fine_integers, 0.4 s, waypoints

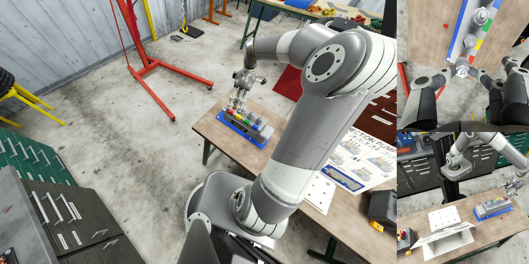R 616 155 232, 0 0 -100, -100 4 0, 24, tips 0 -26 175, 30 95 176, 0 21 177, -30 97 176. Base. Camera 2 180 819, 46 17 -87, 35 -94 0
61626,15530,23194,21710,-22704,-12,2385,0,-2572,17471,3035,9494,17647,0,2142,17671,-3034,9657,17596,0,0,0

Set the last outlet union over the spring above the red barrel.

61695,15361,21986,21704,-22747,-71,933,0,-3,16409,3034,9486,17653,0,-1611,15773,-3034,9709,17570,19,1,10
